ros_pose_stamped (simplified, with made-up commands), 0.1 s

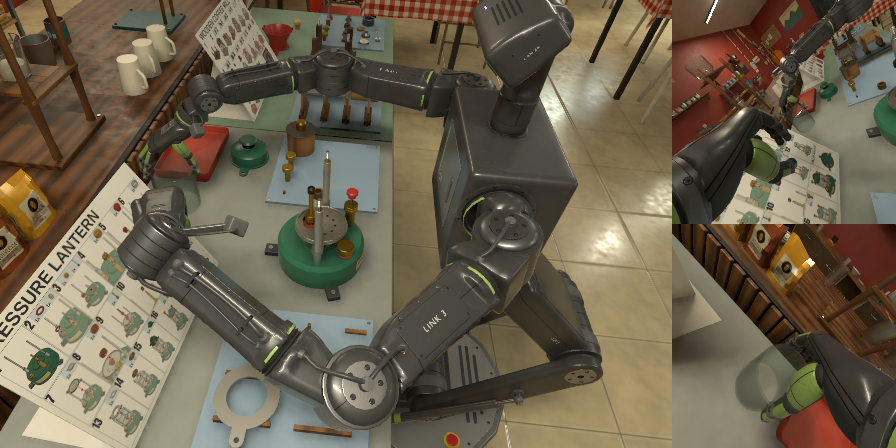R 716 -125 98, 1 0 -100, 96 28 1, 96, tips 15 -11 123, 21 106 124, 4 103 125, -12 100 122, -27 99 105. L 562 190 245, 14 -35 -93, -36 85 -38, 28, tips 15 -26 124, 23 -68 125, 7 -69 125, -10 -40 66, -21 -39 59. Base. Camera 280 704 808, 3 -71 -71, -99 -9 5
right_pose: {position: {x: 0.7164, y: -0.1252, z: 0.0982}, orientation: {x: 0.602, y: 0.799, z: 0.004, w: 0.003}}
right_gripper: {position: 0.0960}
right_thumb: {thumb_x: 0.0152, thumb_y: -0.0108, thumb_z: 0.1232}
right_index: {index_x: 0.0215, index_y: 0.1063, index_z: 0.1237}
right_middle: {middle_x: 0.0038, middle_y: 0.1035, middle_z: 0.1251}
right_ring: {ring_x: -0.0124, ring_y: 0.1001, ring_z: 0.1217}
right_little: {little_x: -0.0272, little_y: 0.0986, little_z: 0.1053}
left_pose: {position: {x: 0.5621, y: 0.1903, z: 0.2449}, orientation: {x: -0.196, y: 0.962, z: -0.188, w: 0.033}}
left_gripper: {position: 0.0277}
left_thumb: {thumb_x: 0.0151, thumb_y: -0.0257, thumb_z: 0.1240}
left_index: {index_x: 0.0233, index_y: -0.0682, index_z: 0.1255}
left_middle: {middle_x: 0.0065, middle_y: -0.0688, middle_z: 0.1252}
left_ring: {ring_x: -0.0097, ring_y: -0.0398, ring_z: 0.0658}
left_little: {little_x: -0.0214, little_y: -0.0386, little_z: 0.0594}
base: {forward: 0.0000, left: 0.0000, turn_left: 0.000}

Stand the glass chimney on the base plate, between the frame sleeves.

right_pose: {position: {x: 0.7169, y: -0.1254, z: 0.1010}, orientation: {x: 0.602, y: 0.799, z: 0.003, w: 0.003}}
right_gripper: {position: 0.0856}
right_thumb: {thumb_x: 0.0142, thumb_y: 0.0041, thumb_z: 0.1264}
right_index: {index_x: 0.0212, index_y: 0.0988, index_z: 0.1260}
right_middle: {middle_x: 0.0040, middle_y: 0.0962, middle_z: 0.1255}
right_ring: {ring_x: -0.0123, ring_y: 0.0986, ring_z: 0.1217}
right_little: {little_x: -0.0273, little_y: 0.1001, little_z: 0.1049}
left_gripper: {position: 0.0283}
left_thumb: {thumb_x: 0.0150, thumb_y: -0.0255, thumb_z: 0.1240}
left_middle: {middle_x: 0.0067, middle_y: -0.0690, middle_z: 0.1252}
left_ring: {ring_x: -0.0098, ring_y: -0.0397, ring_z: 0.0658}
left_little: {little_x: -0.0213, little_y: -0.0384, little_z: 0.0594}
base: {forward: 0.0001, left: 0.0000, turn_left: 0.000}
